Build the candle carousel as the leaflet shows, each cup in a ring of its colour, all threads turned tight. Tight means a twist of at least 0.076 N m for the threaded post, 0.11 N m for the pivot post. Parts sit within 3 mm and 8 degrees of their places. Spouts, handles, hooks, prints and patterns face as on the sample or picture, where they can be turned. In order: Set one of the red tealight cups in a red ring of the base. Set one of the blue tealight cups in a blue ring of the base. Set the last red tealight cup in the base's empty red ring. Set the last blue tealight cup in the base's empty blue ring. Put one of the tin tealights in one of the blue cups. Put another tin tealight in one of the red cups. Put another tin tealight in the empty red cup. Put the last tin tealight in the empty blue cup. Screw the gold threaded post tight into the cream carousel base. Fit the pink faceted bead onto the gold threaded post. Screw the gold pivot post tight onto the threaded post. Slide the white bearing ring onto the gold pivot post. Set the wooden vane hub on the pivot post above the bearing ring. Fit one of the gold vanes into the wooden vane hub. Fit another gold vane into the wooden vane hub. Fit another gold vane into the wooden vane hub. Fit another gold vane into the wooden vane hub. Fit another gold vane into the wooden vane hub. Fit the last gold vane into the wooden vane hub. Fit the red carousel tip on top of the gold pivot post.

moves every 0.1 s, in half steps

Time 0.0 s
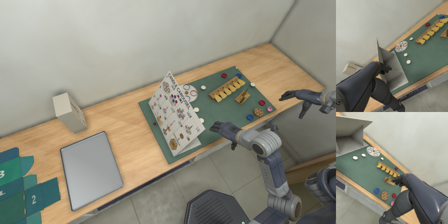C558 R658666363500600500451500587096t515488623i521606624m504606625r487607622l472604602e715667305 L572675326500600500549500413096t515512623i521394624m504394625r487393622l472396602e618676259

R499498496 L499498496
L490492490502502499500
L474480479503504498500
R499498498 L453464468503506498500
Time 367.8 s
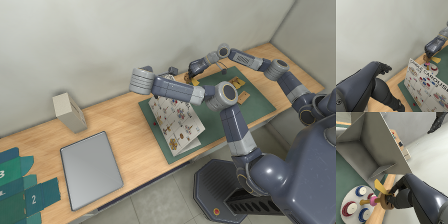C558 R543692433475594524414490450000t516541624i517555626m506545563r490543556l478542551e650656415 L488640370517597515528510405096t515512623i521394624m504394625r487393622l472396602e554622342

R502498499t500498500i500501500
Rt500497500i499502500
Rt500497499i499503499
R502496499t500492500i499507499m500500502r500499502l500500501
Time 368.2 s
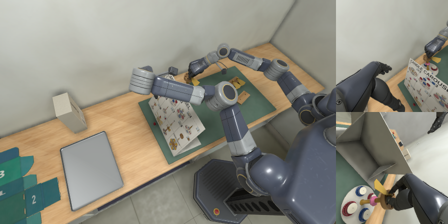C558 R543692433475594524414490450000t516537624i516558625m506545563r490543556l478542551e650656415 L488640370517597515528510405096t515512623i521394624m504394625r487393622l472396602e554622342

R502486499m500500504r500500504l500500503e497490500
R503476498i499504500m500499504r500499504l501498505e496484501
R510474500m500499507r500497504l501499503e501488502
R516480501m500500504r500497504l501498504e507492502
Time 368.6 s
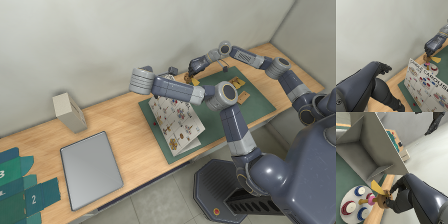C558 R544688433475594524414490450008t516531624i515564625m506543569r490541561l478540556e651653415 L488640370517597516528510405096t515512623i521394624m504394625r487393622l472396602e554622342

R518488504m500501504r500499504e511498502
R518498507m500500502r500501503l501499503e508502501
R512508503m500500502r500500502e501504502
R506514498m500500502r500500502
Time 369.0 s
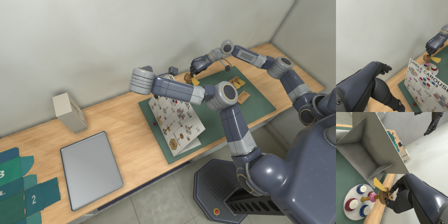C558 R547688434475594524414489450008t516530624i515563625m506544572r490540565l479539559e654653416 L488640370517597515528510405096t515512623i521394624m504394625r487393622l472396602e554622342

R502516496m500500502l500500501
R502520499
R501522502i500499500
R501526502
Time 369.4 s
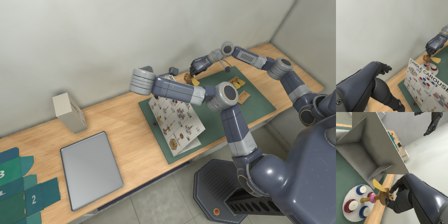C558 R547689434473593524414488450008t516530624i515563625m507544574r490540566l479539560e654654416 L489640369517597516528510405096t515512623i521394624m504394625r487393622l472396602e554622342

hold
R502526503
Ri500500501
hold
R502524503i500500501
R502520503
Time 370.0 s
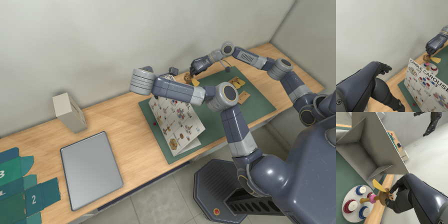C558 R547689434473593523414487450008t516530624i515563625m507544574r490540566l479539560e654655416 L489640370517597516528510405096t515512623i521394624m504394625r487393622l472396602e553622342

R502514503
R502510503
R501506502
R503504500
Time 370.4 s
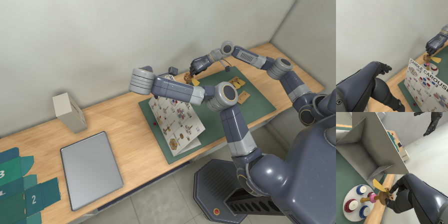C558 R547688434474594523414489450008t516530624i515563626m507544574r490540566l479539560e654654416 L488640370517597516528510405096t515512623i521394624m504394625r487393622l472396602e553622342

R503502500500500497500
R503500500
R502498499
hold
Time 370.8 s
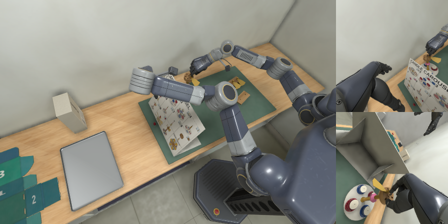C558 R547688434475594523414489450008t516530624i515563626m507544574r490540566l479539560e654654416 L488640370517597515528510405096t515512623i521394624m504394625r487393622l472396602e554622342

R506498498
R522492499502498499500
R540488500
R561500504502498499500e549504506
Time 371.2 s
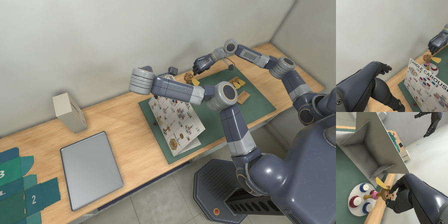C558 R553687435475594524414490449008t516530624i515563626m507544574r490540566l479539560e658654416 L488640370517597516528510405096t515512623i521394624m504394625r487393622l472396602e554622342

R576520505503496498500e562514503
R586536505502494496500e569526498
R589544506502494496500e572530493
R588550507502492496500e569534488
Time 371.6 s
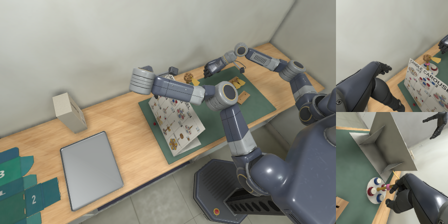C558 R572695437476594525416494445008t516530624i515563626m507544574r490540566l479539560e674658416 L488640370517597515528510405096t515512623i521394624m504394625r487393622l472396602e554622342

R585552506504492495500e564532485
R582556503504494495500e557532482
R580560503504494495500e554532479
R574564505502494496500e548534477
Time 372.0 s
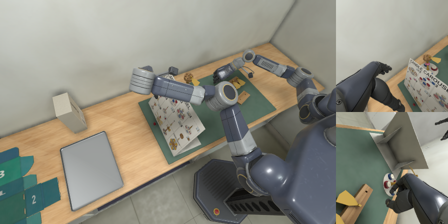C558 R590708438478594526419498441008t516530624i515563626m507544574r490540566l479539560e688666412 L488640370517597515528510405096t515512623i521394624m504394625r487393622l472396602e554622342

R565564504502494496500
R548558501
R533548500502498499500
R519534498502498499500
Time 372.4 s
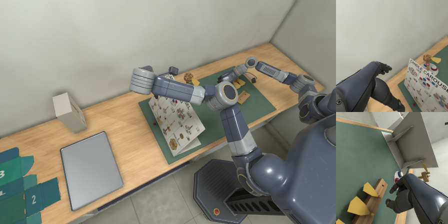C558 R600721439479594527421500439008t516530624i515563626m507544574r490540566l479539560e696673407 L488640370517597515528510405096t515512623i521394624m504394625r487393622l472396602e554622342

R509520498
R502510499
hold
hold
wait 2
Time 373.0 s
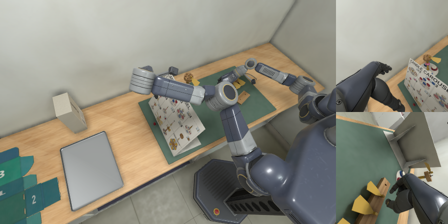C558 R600723439479594527421500439008t516530624i515563626m507544574r490540566l479539560e696675406 L488640370517597515528510405096t515512623i521394624m504394625r487393622l472396602e554622342

hold
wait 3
R499512498
R497528500e493508500
R497534500
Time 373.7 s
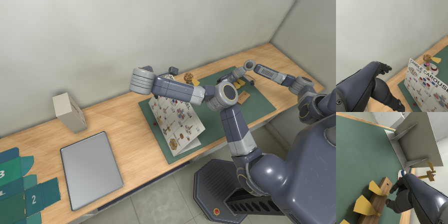C558 R600727439479594527421500439008t516530624i515563626m507544574r490540566l479539560e695676406 L488640370517597515528510405096t515512623i521394624m504394625r487393622l472396602e554622342

R499530498500502500500
R500522497
R502512499
hold
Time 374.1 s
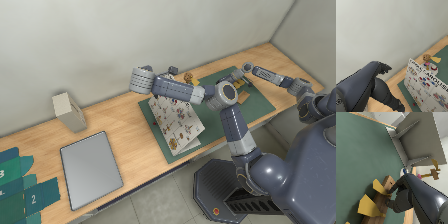C558 R600731439479594527421500439008t516530624i515563626m507544574r490540566l479539560e695678405 L488640370517597515528510405096t515512623i521394624m504394625r487393622l472396602e554622342

R500500497
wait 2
R500500497t500504500i501494500
Rt500505500i501493500
R500500497i501493500
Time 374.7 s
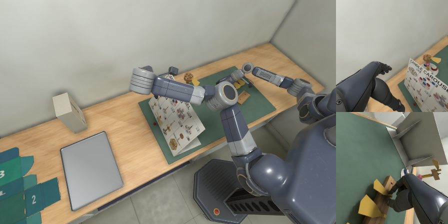C558 R600732439479594527421500439002t516534625i516558626m506544574r490540566l479539560e695679405 L488640370517597515528510405096t515512623i521394624m504394625r487393622l472396602e554622342

Rt499505500i500493500
Rt499505500i500494499
Rt500505500
Rt501502499i501496499
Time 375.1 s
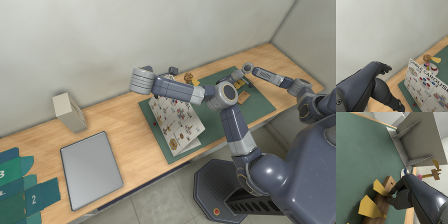C558 R600732439479594527421500439000t515537625i516554626m506544574r490540566l479539560e695679405 L488640370517597515528510405096t515512623i521394624m504394625r487393622l472396602e554622342

R502498499t501506497i502492497m500500499r500500499l500500498
R502490499t501509496i502488496m500500497r500500497l501500497
R502482499
R500470497m500500497r500500497l501501497
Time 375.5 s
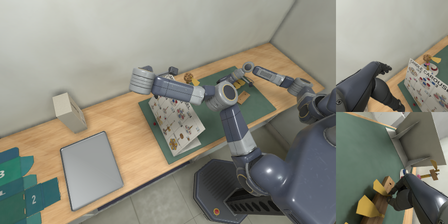C558 R600729439479594527421500439000t515537624i516553626m507544571r490540563l479539557e695678405 L488640370517597515528510405096t515512623i521394624m504394625r487393622l472396602e554622342

R498458497i502490496m500500497r500500497
R488446497m500500497l500500498e492468516
R476438495m500500497r500500497l500500498e484460522
R464428495
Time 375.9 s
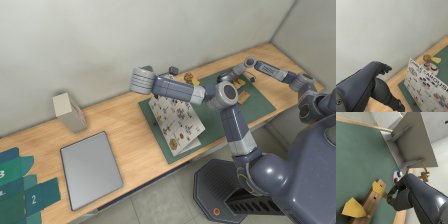C558 R596717439479594527421500439000t515537624i517552626m507544567r490540560l479540554e694672408 L489640370517597515528510405096t515512623i521394624m504394625r487393622l472396602e554622342

R448420491m500500497r500501497l500501498
R440420490
R434422489500502500500e443450528
R432428489500510500500m500501498r500501498l500501498e447448522
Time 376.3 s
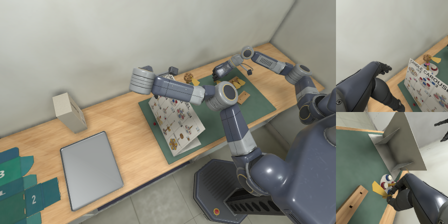C558 R582700437480594527420500440000t515537624i517552626m507544565r490541558l479540553e684662414 L488640370517597515528510405096t515512623i521394624m504394625r487393622l472396602e554622342

R433436488501518502500e446454518
R440446490500526503500e457456512
R446454491500532503500m500500499r499501499e462456509
R451460492500536503500
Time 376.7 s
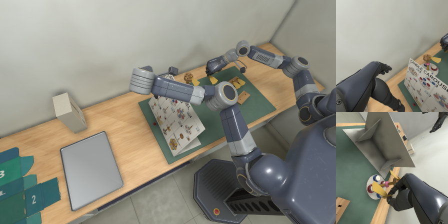C558 R569688436485594531409499459000t515537624i517552626m507545563r490542556l478541551e675651417 L488640370517597515528510405096t515512623i521394624m504394625r487393622l472396602e554622342

R456464491501536504500
R458468491501536504500
R458472491500536503500t502509498i501491497r500501500
R458474491500536503500
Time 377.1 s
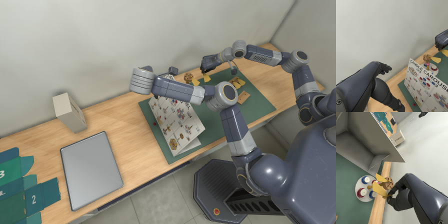C558 R560682434492594534401497485000t515538624i517553626m507545563r490543556l478541551e667642417 L488640370517597515528510405096t515512623i521394624m504394625r487393622l472396602e554622342

R458474494500538503500
R457476492500538503500e443456490
R456478491500536503500
R454480492500536503500
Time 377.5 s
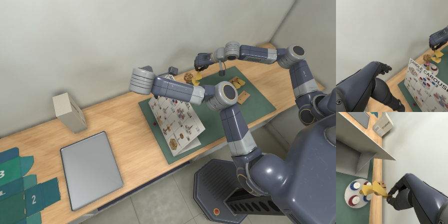C558 R550677433500594534401495513000t515538624i517553626m507545563r490543556l478541551e656633415 L488640370517597515528510405096t515512623i521394624m504394625r487393622l472396602e554621342

R450488493500538503500
R450498493500536503500
R454512492501532502500
R465524494501526502500e440502477
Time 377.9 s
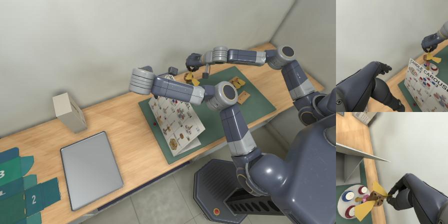C558 R539678432508594533408494538000t515538624i517553626m507545563r490543556l478541551e640631410 L488640370517597515528510405096t515512623i521394624m504394625r487393622l472396602e554622342

R476532495501520502500
R489528498501512502500
R498522497498506501500
hold
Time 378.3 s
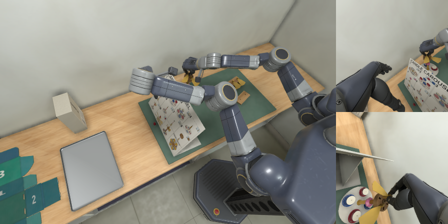C558 R537684432510594532411494546000t515538624i517553626m507545563r490543556l478541551e634633408 L488640370517597516528510405096t515512623i521394624m504394625r487393622l472396602e554622342

R503502498
hold
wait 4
R504498499
Rt503509497
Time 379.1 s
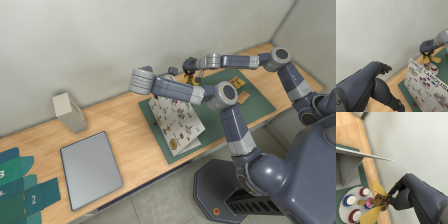C558 R537684432510594532411494546000t515538624i517553626m507545563r490543556l478541551e634633408 L488640370517597516528510405096t515512623i521394624m504394625r487393622l472396602e554622342

hold
hold
hold
hold
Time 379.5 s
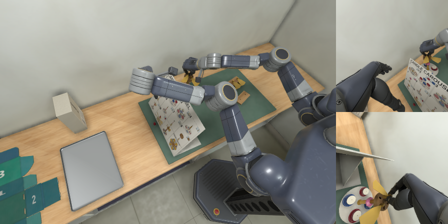C558 R537684432510594532411494546000t516538624i517553626m507545563r490543556l478541551e634633408 L488640370517597516528510405096t515512623i521394624m504394625r487393622l472396602e554622342

hold
R504508499503496500500
R506516498506492501500
R506514498
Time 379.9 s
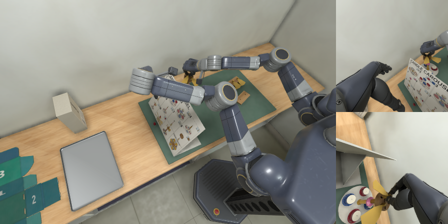C558 R537686432509593535410492543000t516538624i517553626m507545563r490543556l478541551e636634409 L488640370517597516528510405096t515512623i521394624m504394625r487393622l472396602e554622342

R504506499
R503504500
R502504499
R502506499
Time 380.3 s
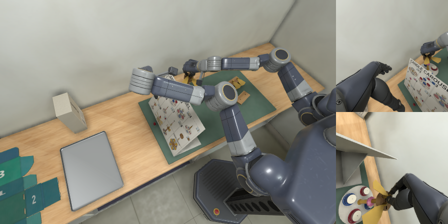C558 R537688432508593535410492543000t516538624i517553626m507545563r490543556l478541551e636635409 L488640370517597516528510405096t515512623i521394624m504394625r487393622l472396602e554622342

R502508499
R502508499
hold
hold
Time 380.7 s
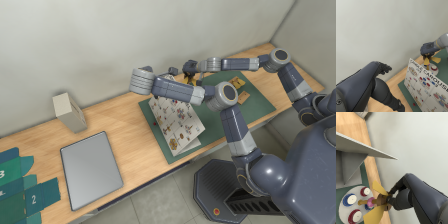C558 R537688432508593535410492542000t516538624i517553626m507545563r490543556l478541551e635635409 L488640370517597516528510405096t515512623i521394624m504394625r487393622l472396602e554622342

hold
Rt502513495i502485494
R506506501t502517494i503481492
hold
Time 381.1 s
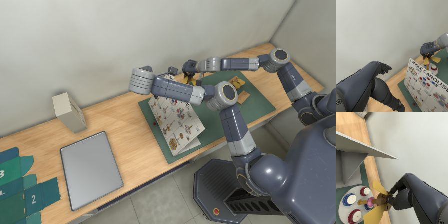C558 R537688432508593535410492542000t516539624i516553626m507545563r490543556l478541551e636635409 L488640370517597516528510405096t515512623i521394624m504394625r487393622l472396602e554622342

Ri504480492
R503510500t502517493
R503512500
hold
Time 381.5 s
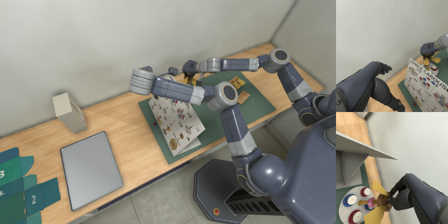C558 R537689431508593535410492542000t516539624i516553626m507545563r490543556l478541551e635636409 L488640370517597516528510405096t515512623i521394624m504394625r487393622l472396602e554622342

R505510504499500498500
hold
hold
R504498499500500500500
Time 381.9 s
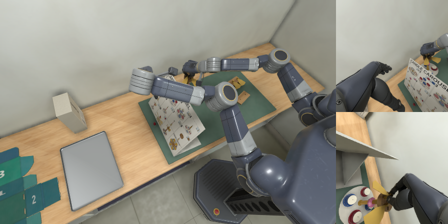C558 R537689432508593535410492542000t516539624i516553626m507545563r490543556l478541551e635636409 L488640370517597516528510405096t515512623i521394624m504394625r487393622l472396602e554622342

R503488498
R502482499e498488497
R502478499
hold
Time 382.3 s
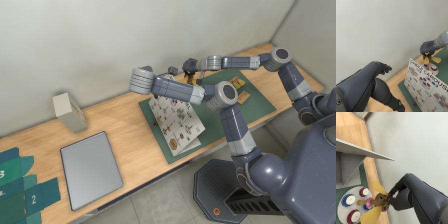C558 R537685432508593535410492542000t516539624i516553626m507545563r490543556l478541551e636633409 L488640370517597516528510405096t515512623i521394624m504394625r487393622l472396602e554621342

R503494498
hold
hold
hold
hold
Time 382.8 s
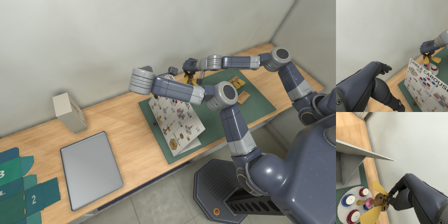C558 R537685432508593535410492542000t516539624i516553626m507545563r490543556l478541551e636633409 L488640370517597515528510405096t515512623i521394624m504394625r487393622l472396602e554621342

R504502499498498504500
R507506500494496509500
R508508501491494512500
R506506501491494512500
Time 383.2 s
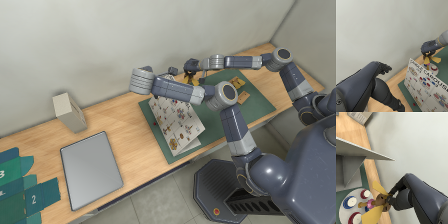C558 R537687432501595531409488539000t516539624i516553626m507545563r490543556l478541551e639635411 L488640370517597516528510405096t515512623i521394624m504394625r487393622l472396602e554621342

R504504499496496508500
R503504498
hold
R502504499
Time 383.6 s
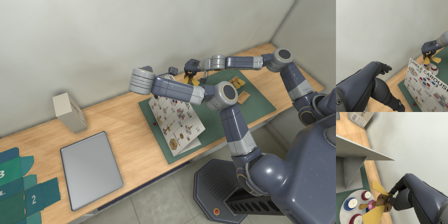C558 R537688432498595530409486538000t516539624i516553626m507545563r490543556l478541551e642637412 L488640370517597516528510405096t515512623i521394624m504394625r487393622l472396602e554621342

R502508499
R502510499
hold
Rt502516494i504479491
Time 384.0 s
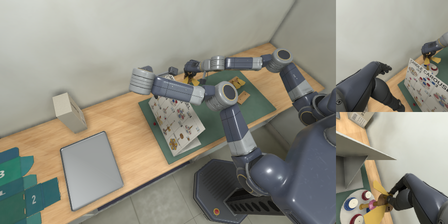C558 R537689432498595530409486538000t516539624i516553626m507545563r490543556l478541551e641638412 L488640370517597516528510405096t515512623i521394624m504394625r487393622l472396602e554621342

hold
hold
R502504499
hold
